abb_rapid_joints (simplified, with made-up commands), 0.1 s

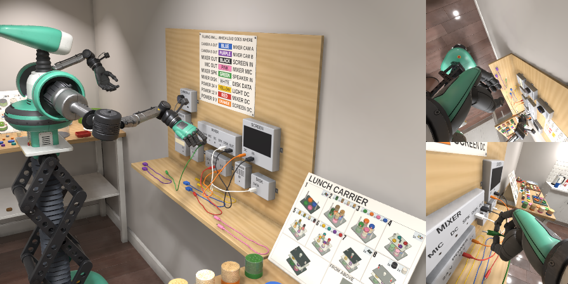R joints 45 72 -50 111 22 -94 129, 503 -466 229, 49 -15 -86, 1 -98 18, 0, tips 17 35 107, 24 55 108, 6 45 62, -10 43 56, -22 42 51. L joints -21 84 44 120 117 -75 134, 406 253 408, 35 -91 -21, -10 -25 96, 20, tips 15 -29 124, 21 -64 125, 4 -65 125, -12 -65 122, -28 -67 109. Torso joints 388. Base. Camera -354 -1934 737, 51 82 -28, 85 -53 1
T_ROB_R: MoveAbsJ [44.8,72.5,-50.3,110.8,21.7,-93.5,128.7], v10, fine, tool0;
T_ROB_R: g_MoveTo 0.4;
T_ROB_R: Set_thumb [17.4,34.9,106.8];
T_ROB_R: Set_index [23.6,55.5,108.4];
T_ROB_R: Set_middle [6.5,45.2,62.2];
T_ROB_R: Set_ring [-10.0,43.4,55.9];
T_ROB_R: Set_little [-21.8,41.8,50.8];
T_ROB_L: MoveAbsJ [-21.3,83.5,43.7,120.0,117.0,-75.1,133.9], v10, fine, tool0;
T_ROB_L: g_MoveTo 20.0;
T_ROB_L: Set_thumb [14.5,-29.2,124.0];
T_ROB_L: Set_index [21.0,-63.9,124.9];
T_ROB_L: Set_middle [4.1,-64.5,125.1];
T_ROB_L: Set_ring [-12.5,-64.6,121.7];
T_ROB_L: Set_little [-27.7,-67.4,109.2];
Set_torso [388.5];
Set_base [0.0,0.0,0.0];

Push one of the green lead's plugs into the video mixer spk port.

T_ROB_R: MoveAbsJ [46.7,66.5,-51.0,102.6,18.0,-93.3,126.8], v400, fine, tool0;
T_ROB_R: g_MoveTo 0.1;
T_ROB_R: Set_thumb [19.8,51.9,96.8];
T_ROB_R: Set_index [22.1,39.6,97.0];
T_ROB_R: Set_middle [6.5,44.4,62.9];
T_ROB_R: Set_ring [-10.3,42.8,55.5];
T_ROB_R: Set_little [-21.3,41.6,50.7];
T_ROB_L: MoveAbsJ [-21.3,83.5,43.7,119.9,117.1,-75.2,133.9], v10, fine, tool0;
T_ROB_L: g_MoveTo 20.3;
T_ROB_L: Set_thumb [14.6,-29.0,124.0];
T_ROB_L: Set_index [21.0,-64.0,124.9];
T_ROB_L: Set_middle [4.1,-64.6,125.1];
T_ROB_L: Set_little [-27.6,-67.2,109.2];
